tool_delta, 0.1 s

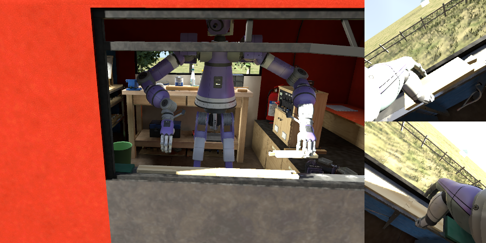R -60 460 1116, 0 100 0, -6 0 -100, 68, tips 15 5 124, 21 88 125, 4 89 125, -13 89 121. L 596 465 1077, -11 99 1, 8 0 100, 50, tips 16 -13 124, 21 -78 125, 4 -78 125, -13 -77 122. Base. Camera 1293, 0 28 96, 100 -1 0

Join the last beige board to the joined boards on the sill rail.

R500500500500500500501t500500500m500500500r500500500 L500500500500500500485t500467492i499518496m501511497r501505499 B500522500
